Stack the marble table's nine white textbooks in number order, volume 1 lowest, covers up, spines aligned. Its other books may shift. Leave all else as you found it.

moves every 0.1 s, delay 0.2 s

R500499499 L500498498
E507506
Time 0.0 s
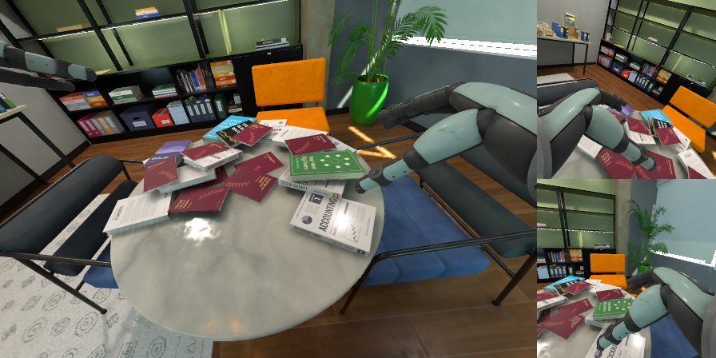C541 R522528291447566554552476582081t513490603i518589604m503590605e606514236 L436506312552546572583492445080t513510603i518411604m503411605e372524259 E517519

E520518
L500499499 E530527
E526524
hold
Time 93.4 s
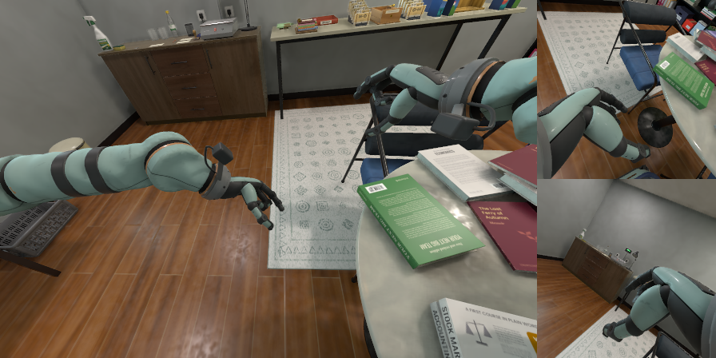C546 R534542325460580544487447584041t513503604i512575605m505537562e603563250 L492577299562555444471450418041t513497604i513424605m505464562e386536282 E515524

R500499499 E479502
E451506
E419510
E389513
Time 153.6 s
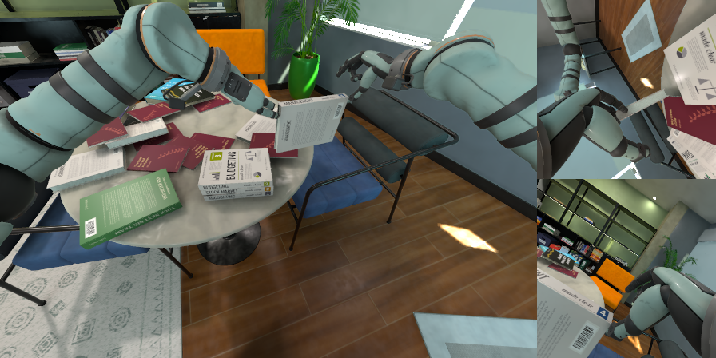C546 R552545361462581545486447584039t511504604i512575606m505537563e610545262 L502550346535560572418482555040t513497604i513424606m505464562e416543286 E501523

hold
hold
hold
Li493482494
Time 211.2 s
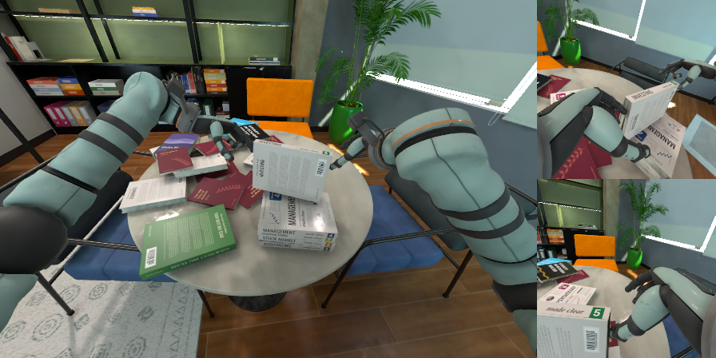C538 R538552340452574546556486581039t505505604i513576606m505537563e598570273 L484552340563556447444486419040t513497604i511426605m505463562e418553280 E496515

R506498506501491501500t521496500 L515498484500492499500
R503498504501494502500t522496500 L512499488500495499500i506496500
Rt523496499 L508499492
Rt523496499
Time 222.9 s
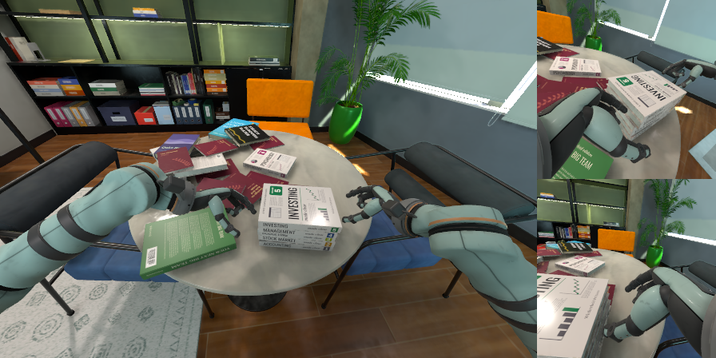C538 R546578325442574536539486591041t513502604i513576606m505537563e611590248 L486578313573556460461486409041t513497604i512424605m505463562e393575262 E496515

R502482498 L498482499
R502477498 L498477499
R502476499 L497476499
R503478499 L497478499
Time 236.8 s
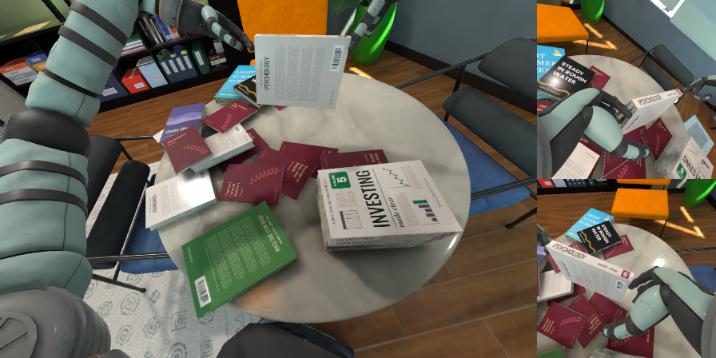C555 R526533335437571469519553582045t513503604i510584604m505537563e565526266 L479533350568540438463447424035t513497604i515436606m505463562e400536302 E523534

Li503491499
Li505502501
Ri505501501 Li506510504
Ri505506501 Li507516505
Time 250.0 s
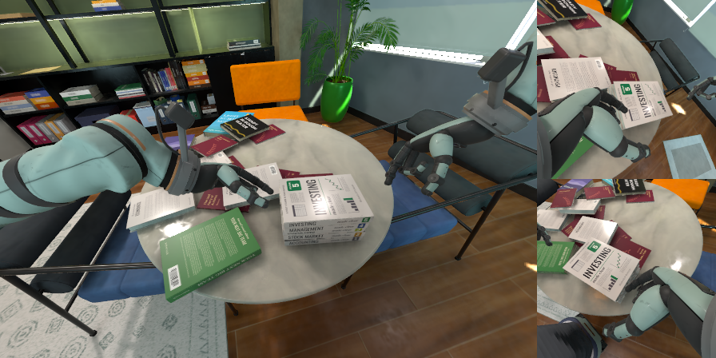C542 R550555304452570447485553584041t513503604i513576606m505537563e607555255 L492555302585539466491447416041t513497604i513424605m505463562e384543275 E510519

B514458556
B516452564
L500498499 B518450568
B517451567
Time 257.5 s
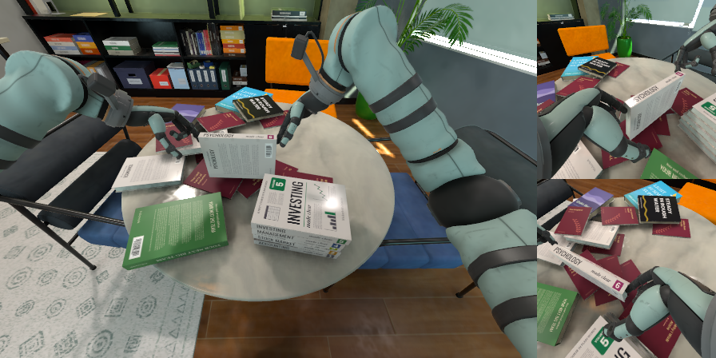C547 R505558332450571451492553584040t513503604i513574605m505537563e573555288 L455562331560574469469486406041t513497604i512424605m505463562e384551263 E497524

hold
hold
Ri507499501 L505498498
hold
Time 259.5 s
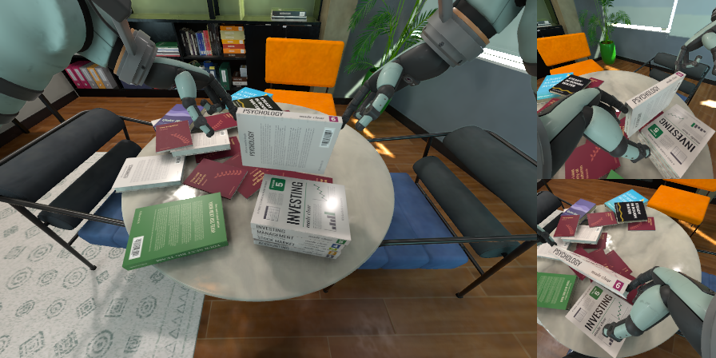C547 R530536310443571459504552585041t513503604i512576605m505537563e599540276 L481539317555574461457486411041t513497604i513425606m505463562e394539272 E497524

R509510487500499501500e511512490 L517511489500504498500
R503511492e506515495 L508512493
R499511494 L502512494
R497507491 L500507489
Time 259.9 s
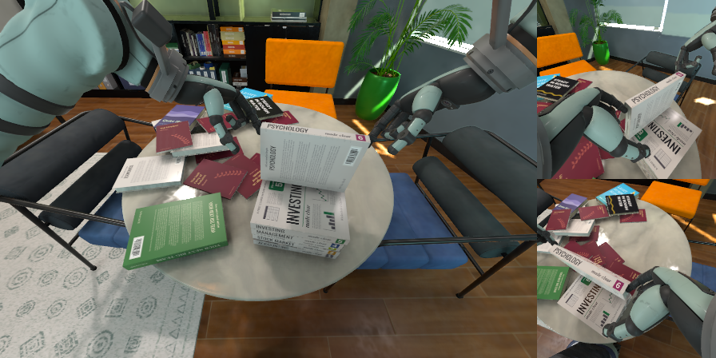C547 R538540304441571461507553585041t513503604i513575605m505537563e610542267 L489543313554574460453486413041t513497604i513424605m505463562e398541275 E497524

R495505485 L500506483i504497500
R493503478i504504500 L499504477i504498500
R492503473499499501500i504505500 L498503472i503498500
R492504470i504506500e505505494 L498504469
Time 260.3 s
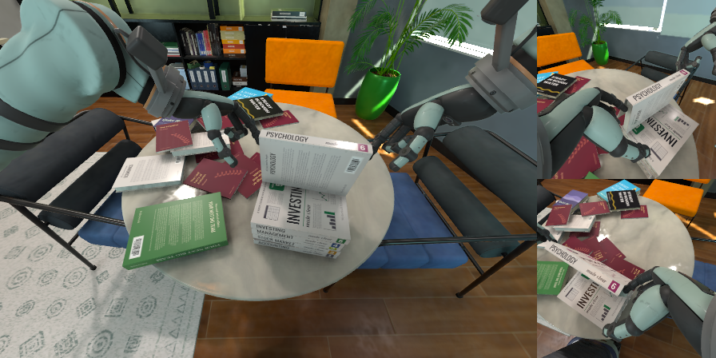C547 R538543299442571461506552585038t513503604i515570606m505537563e612545264 L488546308554574460453487413042t513497604i514423605m505463562e395543273 E497524

R492507469i504507500 L497507467
R492513470i503506500 L497513469i504498501
R493518474 L498519473i504499501
R495523483i502502500e502522496 L499523482
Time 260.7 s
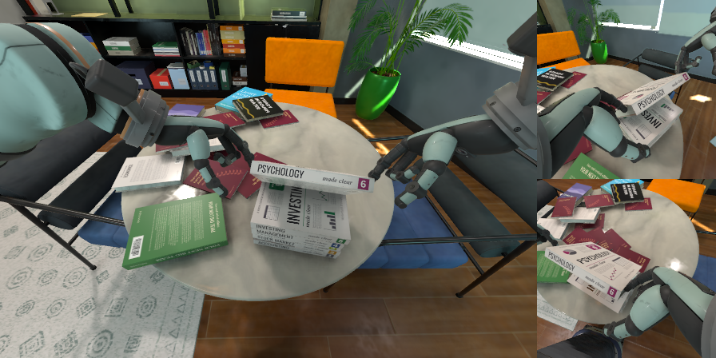C547 R536546287441571460507553585041t513503604i515576605m505537563e616545260 L486550296554574460453487413041t513497604i513423605m505463562e388543267 E497524

R496526492i503500500 L501526491
R498526500i503499500 L502525499
R499522504i503497501 L503522503i503498500
R499517504 L503517503
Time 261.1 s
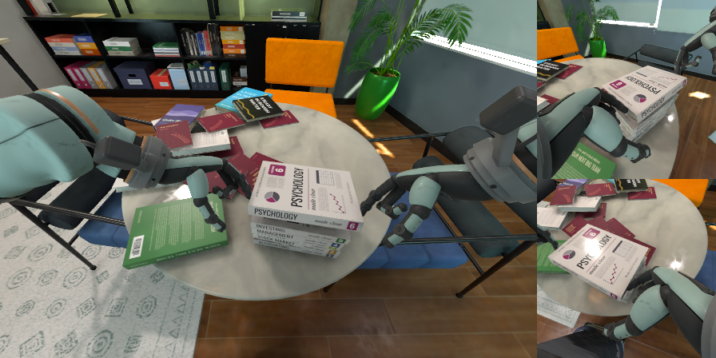C547 R534557281441570460506553584043t513503604i513579605m505537563e618551256 L485561290554574459453486413041t513497604i513425606m505463562e384548263 E497524

R499512502i503497501e496519501 L503512501
R499507500i503497501 L502507499i503497500
R500504498i503498500 L501504498
R500503498 L500503499
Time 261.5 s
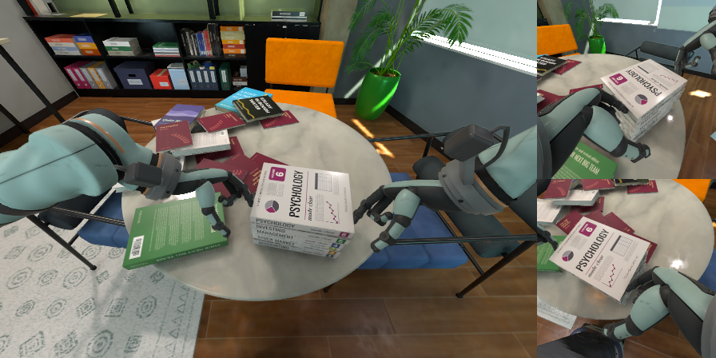C547 R535564283441570460506553585041t513503604i513575606m505537563e618559255 L485568292554574459452486413040t513497604i513426606m505463562e384554263 E497524

Ri502502500 L500502499
R499501499i501504500 Li501496499
Ri500505500 Li499496499
Ri500506500
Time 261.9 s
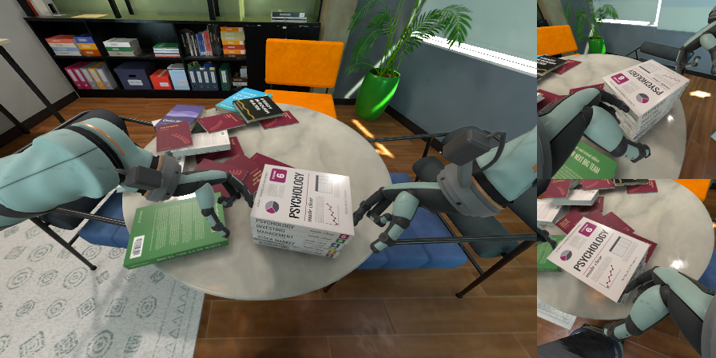C547 R535565284441570460506553585039t513503604i515571606m505537563e618560255 L485569292554574459452487413040t513497604i516425606m505463562e383555263 E497524

Ri500507500 Li498496499
Ri499508499 L500501499i498496500
R501501498i499509499 L498501500
R503501498i498509499 L496500500i498496500
R504500498i498509499 L496499500i498498500
R505499498i497509499 L496497500i498501500
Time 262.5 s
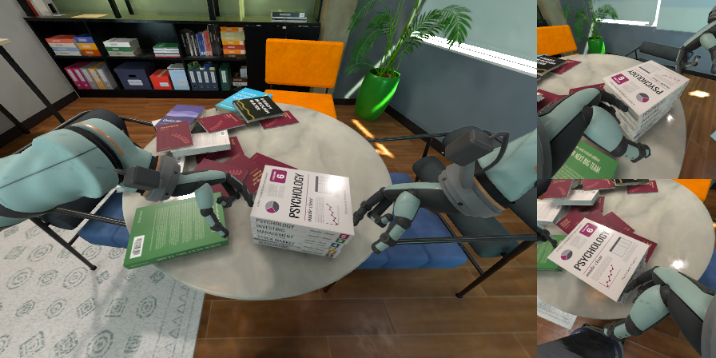C547 R536565283441570460505553585039t513503604i515573606m505537563e619561254 L484569293554573459452487413042t513497604i514422605m505463562e383555263 E497524

R503494498i499500500 L497493500i499503500
R501488498i500496500 L499489499i500503500
R501482498i500495500 L499482499
R502477498i500497500e500485504 L497477499
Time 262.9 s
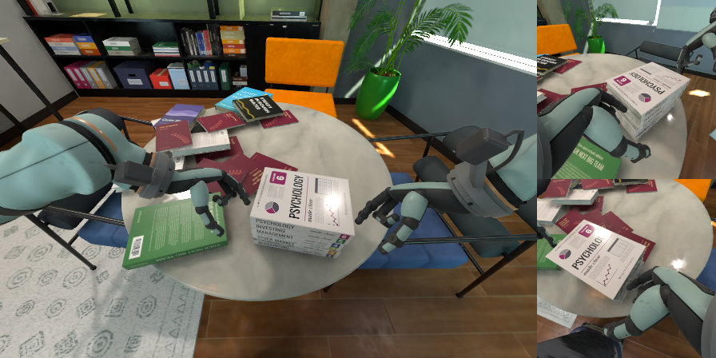C547 R537564283441570459505553585043t513503604i512580605m505537563e620560252 L483567292554573458452486414042t513497604i512423605m505463562e382554261 E497524

R504476498e499486504 L496476499
R504479498 L496479500
R503487499 L497488500
R501495499
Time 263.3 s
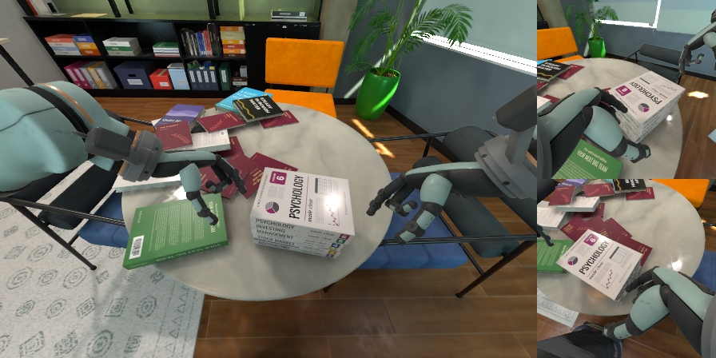C547 R539555282441570459505553584041t513503604i513576605m505537563e620553253 L481558293554574458452486414041t513497604i513424605m505463562e382548262 E497524

hold
hold
hold
R500498499e500498499 L500497498
R500492498501500500500e508470484 L500491498e501492498
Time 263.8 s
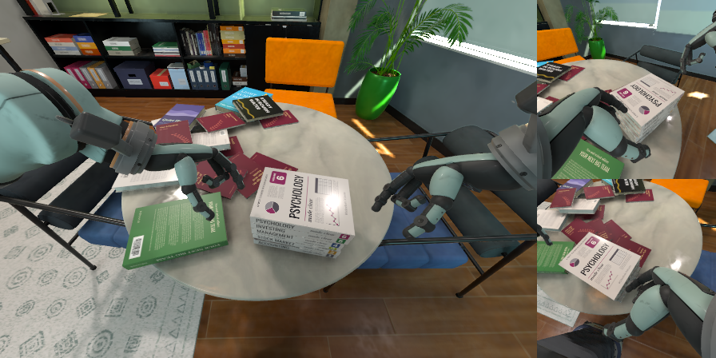C547 R539553282441570459505553584041t513503604i513576605m505537563e621550253 L481556293554573458452486414041t513497604i513424605m505463562e382547262 E497524

R500482496e511442470 L500482497501500500500e501479494
R500474496e506438472 L499475496e502470491
R500472497501500500500e501448481 L499472497e503468491
R500475499e499462489 L500475499e504472493
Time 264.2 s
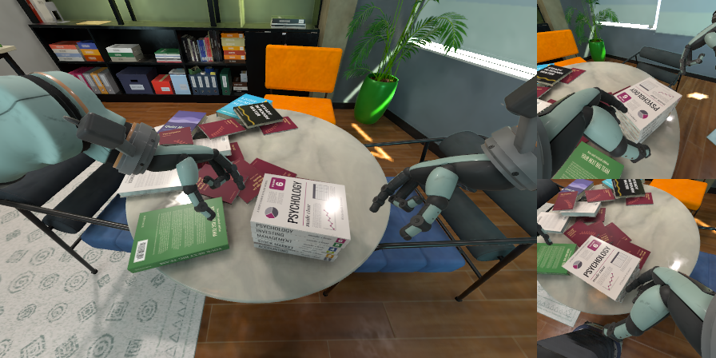C545 R539553285442570460505553585041t513503604i513576605m505537563e623542248 L481557295554574459452487413041t513497604i513424605m505463562e382548263 E497524

R500479502e498471494 L500480501e504476494
R500484502e498476496 L500484502e504479494
R500489501e499479496 L499489502e504482494
R500496501499500500500e499487498 L499497500499500500500e503491496
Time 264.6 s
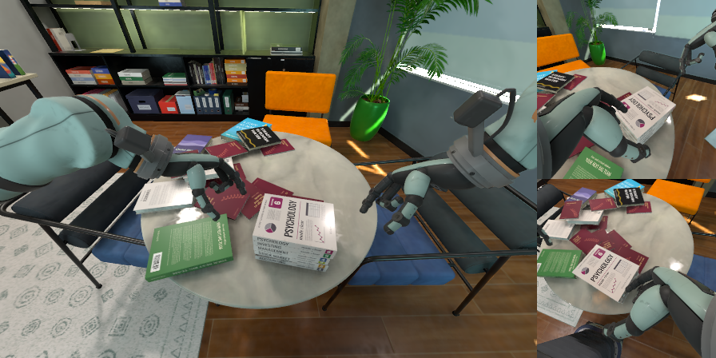C541 R539557293442571460505552585041t513503604i513576605m505537563e623537250 L480561304554574459452487413041t513497604i513424605m505463562e383548268 E497524

L499501500
hold
hold
hold
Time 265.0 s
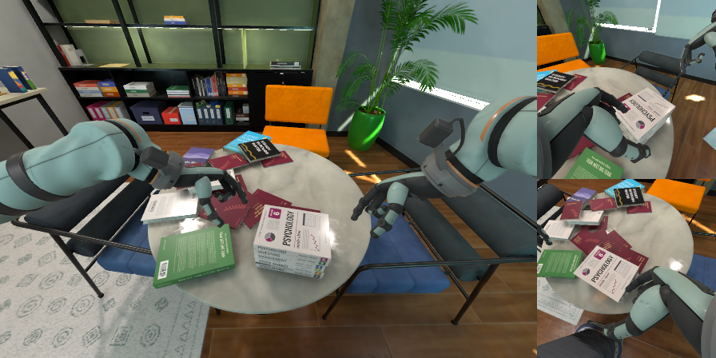C539 R538563298442570459505553584041t513503604i513576605m505537563e622538253 L480567309554573458452486414041t513497604i513424605m505463562e383551270 E497524

L500497497
B505505502
B515513507
L497500502500500500500 B525522511
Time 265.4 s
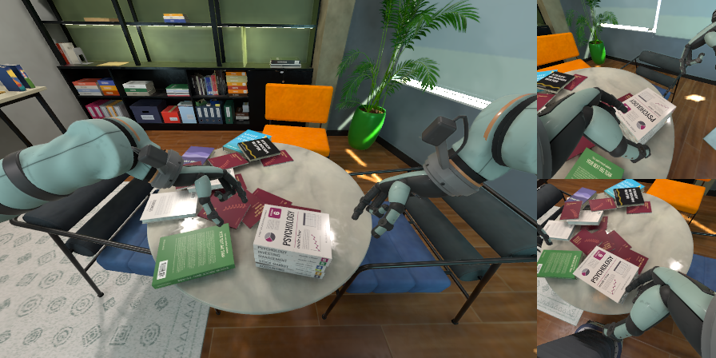C540 R538563298442570459505553585041t513503604i513576605m505537563e622537253 L480566308554573458452486414041t513497604i513424605m505463562e383550270 E497524

B533530515
B539537518
B543540519
B544541520
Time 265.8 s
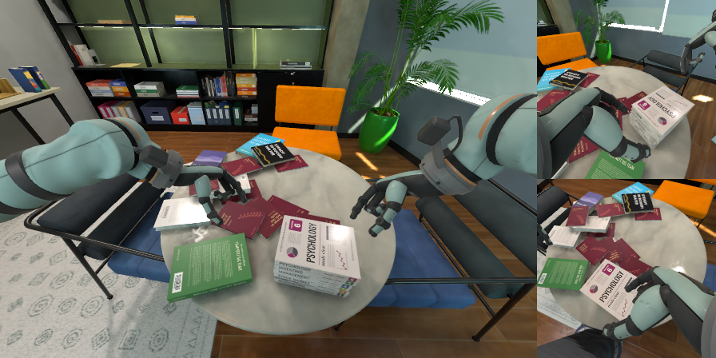C540 R538563298442570459505553584041t513503604i513576605m505537563e624538251 L480567309553574458452486414041t513497604i513424605m505463562e385551269 E497524

B542539520
B538535518
B532531516
B524524512
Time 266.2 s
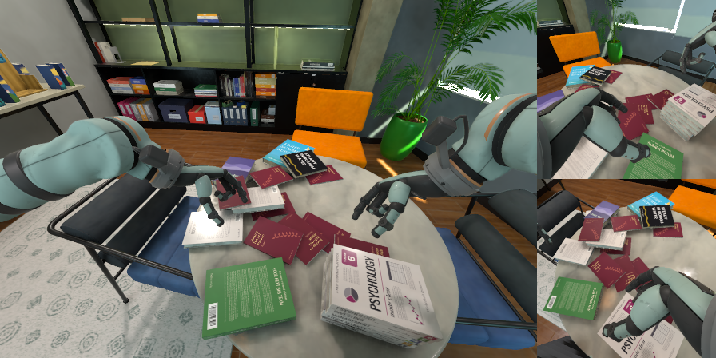C540 R539563298442570459505553585041t513503604i513576605m505537563e625538250 L480566308553574458452486414041t513497604i513424605m505463562e386550269 E498524

B515514507
hold
hold
hold
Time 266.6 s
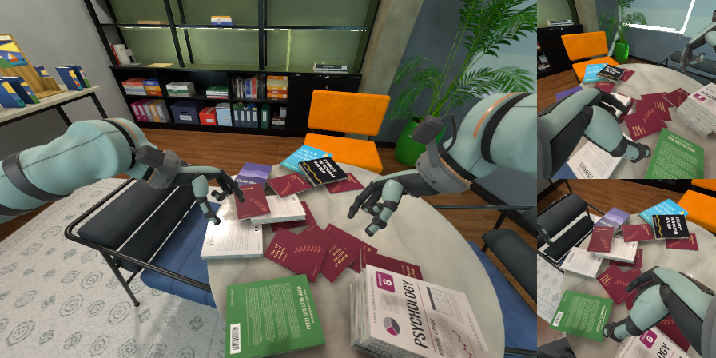C540 R537563299442570459505553584041t513503604i513576605m505537563e621539256 L479567309554573458452486414041t513497604i513424605m505463562e383551270 E498524

hold
hold
hold
hold
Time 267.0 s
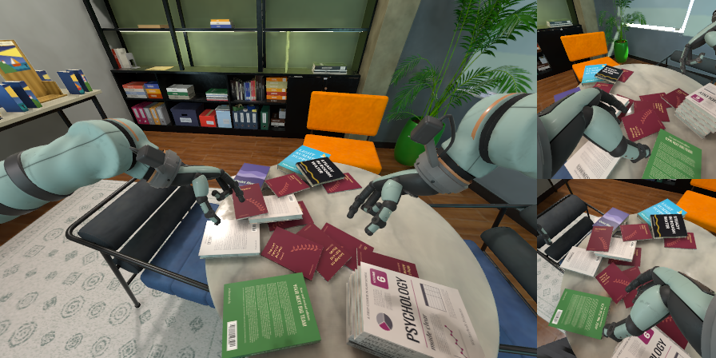C539 R536563300441570459504553585041t513503604i513576605m505537563e618539259 L478567310553574459452486414041t513497604i513424605m505463562e379552272 E497524

hold
hold
hold
R497500502 E495503
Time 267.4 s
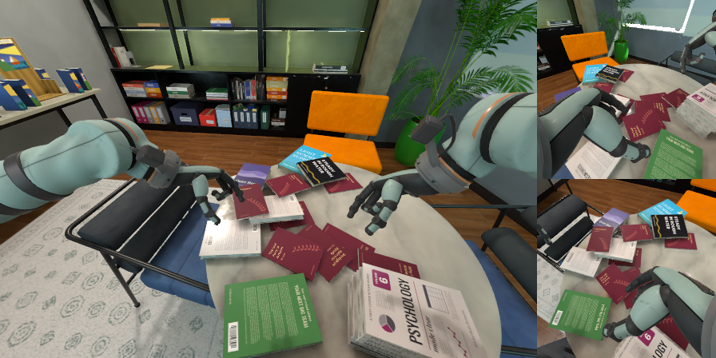C539 R536563300442570459505553585041t513503604i513576605m505537563e618539258 L478567310553574458452486414041t513497604i513424605m505463562e380552272 E497524

E476519
E447542
E423562
E418567
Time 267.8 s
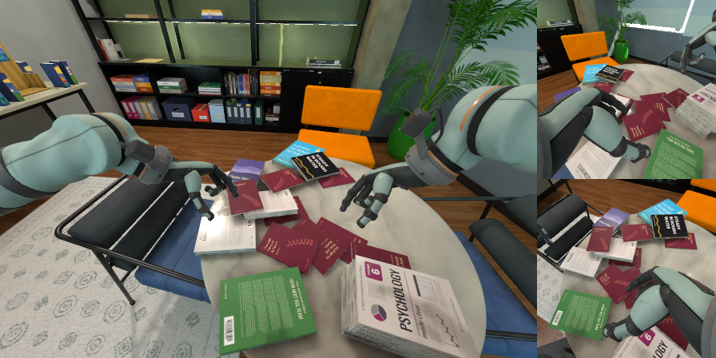C542 R532562302444570456500553585041t513503604i513576605m505537563e617538265 L473566309555574461456486411041t513497604i513424605m505463562e378551266 E494526

E435553
hold
hold
hold
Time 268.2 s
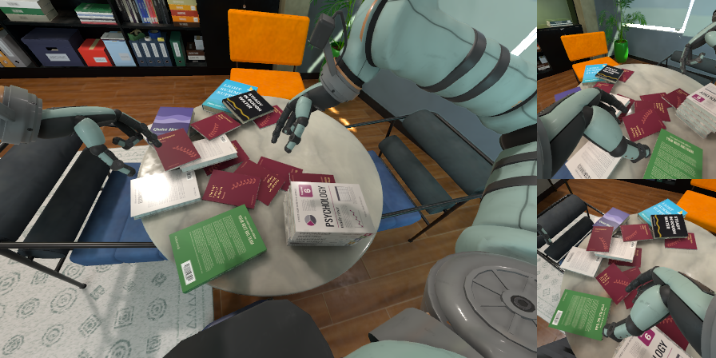C555 R506558313460570441474553581041t513503604i513576605m505537563e598533304 L448561302565574480486486402041t513497604i513424605m505463562e370546231 E476541

hold
hold
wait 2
L498502502501501502500
L498504504503502504500
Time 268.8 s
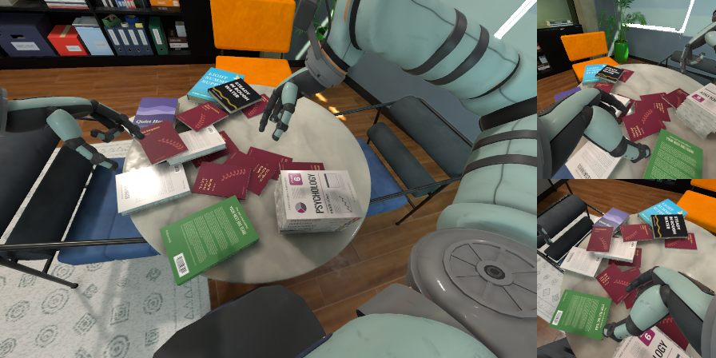C556 R503557313462570440472553580041t513503604i513576605m505537563e595533307 L446561301565574482489486402041t513497604i513424605m505463562e370546227 E474543

L498508506506504507500
L499510508508505510500
L499512510509506512500
L499512511510507513500
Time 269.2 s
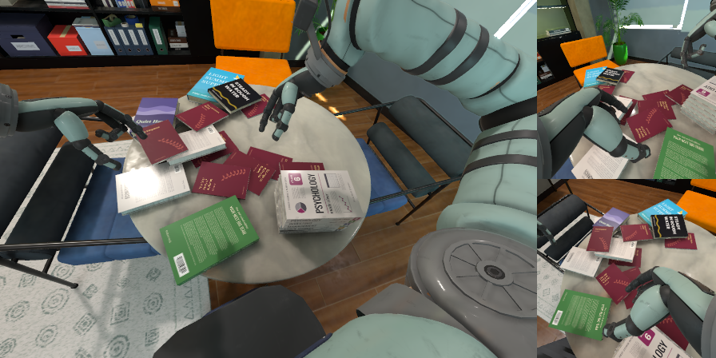C556 R503557313462570440472553580041t513503604i513576605m505537563e595533307 L445563303558580485485492401041t513497604i513424605m505463562e371546229 E474543

L499512511510507513500
L498513510510506513500
L498513510510506513500
L499513510510506513500
